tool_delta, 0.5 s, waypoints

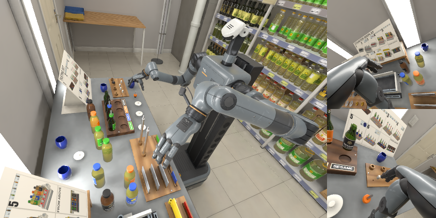R -99 717 1078, -1 100 0, -97 -1 26, 96, tips 17 -13 122, 29 105 124, 6 107 125, -13 40 67. L 97 437 320, 0 100 0, 68 0 73, 96, tips 17 13 122, 29 -106 123, 6 -107 125, -18 -107 121. Base. Camera 815, 11 64 76, 99 -17 0

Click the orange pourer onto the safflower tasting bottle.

R507499509501499527460t500527502i498479501m500477500r500500500 L500500500 B500500500
